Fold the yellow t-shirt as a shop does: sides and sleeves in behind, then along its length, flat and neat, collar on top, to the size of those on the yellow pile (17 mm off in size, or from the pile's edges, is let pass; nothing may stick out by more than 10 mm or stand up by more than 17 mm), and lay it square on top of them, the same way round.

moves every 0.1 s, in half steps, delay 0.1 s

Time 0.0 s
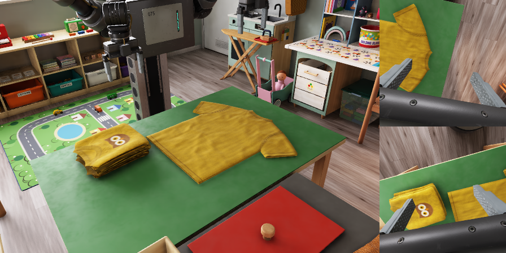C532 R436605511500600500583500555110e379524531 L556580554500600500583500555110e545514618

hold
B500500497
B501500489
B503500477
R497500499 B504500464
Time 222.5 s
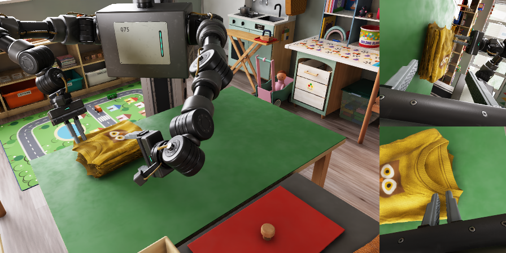C532 R402641462536586464423505436013e324557507 L454625422434539564472408527090e511583459

R505502504
R505500504
R506500506
R505500504
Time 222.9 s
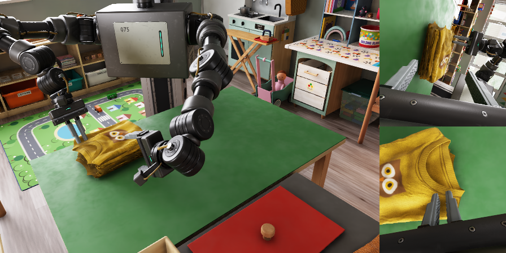C532 R402642462536586464423505436013e324557507 L454625422434539564472408527090e511583459

R505500504
R505500504
R506500506
R506500506
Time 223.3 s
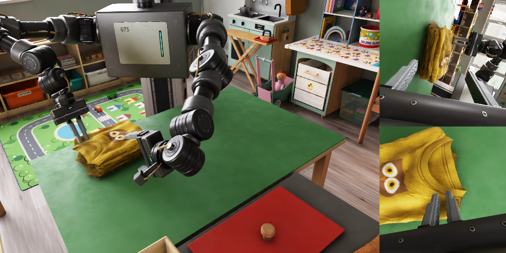C532 R403642463536586464423505436013e325557507 L454625422434539564472408527090e511583459

R506500506
R505500504
hold
R501500502
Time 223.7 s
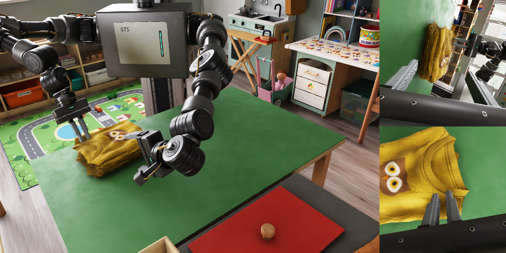C532 R404642464536586464423505436013e325557506 L454625422434539564472408527090e511583459

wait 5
R501500502
R504502502
hold
R505504504
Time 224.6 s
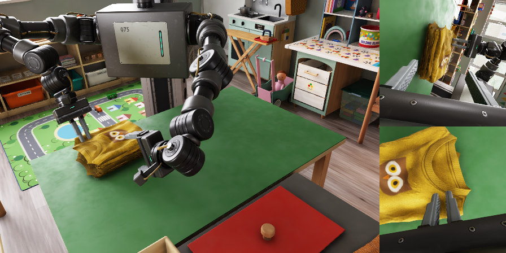C532 R405642465536586464423505436013e325557506 L454625422434539564472408527090e511583459

R505504504
R506504506e507494496
R505502504
R505502504
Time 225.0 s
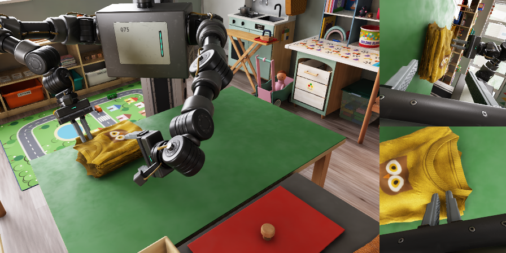C532 R405643465536586464423505436013e326557505 L454625422434539564472408527090e511583459

R505500504
R505500504500500500505
R505498504
R505500504500500500511
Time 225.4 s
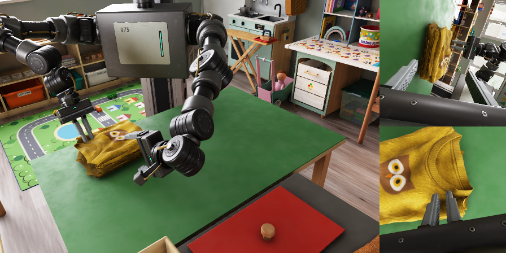C532 R406643466536586464423505436017e327556505 L454625422434539564472408527090e511583459

R507500505
R507500505500500500506
R506498506
R506498506500500500507
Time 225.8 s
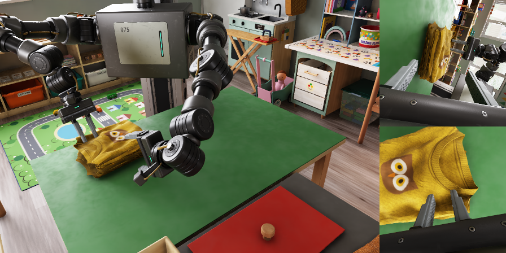C532 R408643467536586464423505436030e328556504 L454625422434539564472408527090e511583459

R506498506
R508500507500500500507
R508500507
R508500507500500500507
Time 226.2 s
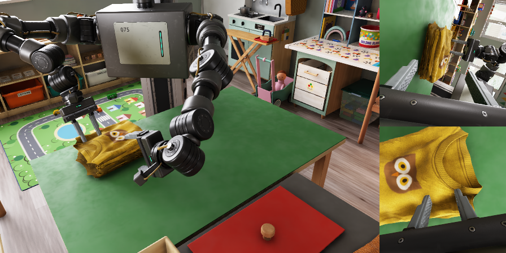C532 R409643468536586464423505436044e329556503 L454625422434539564472408527090e511583459

R507498505
R506498506500500500507
R506500506
R506500506500500500507
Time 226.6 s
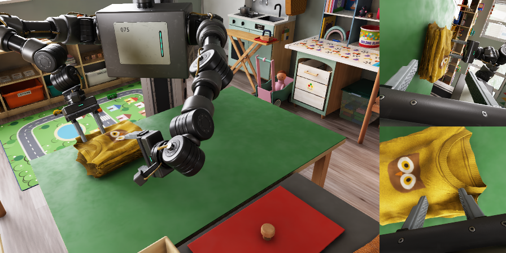C532 R410642469536586464423505436057e330555503 L454625422434539564472408527090e511583459

R507500505
R507500505500500500507
R507500508
R507500508500500500507
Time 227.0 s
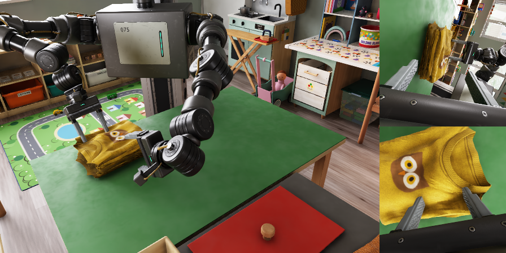C532 R412642470536586464423505436071e331555502 L454625422434539564472408527090e511583459

R506498506
R507498505500500500507
R507500505
R508500507500500500507
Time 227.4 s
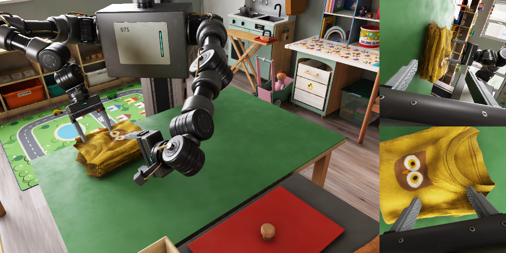C532 R413642471536586464423505436085e332555501 L454625422434539564472408527090e511583459

R506500506
R506498506502500499506
R506500506
R506500506500500500505
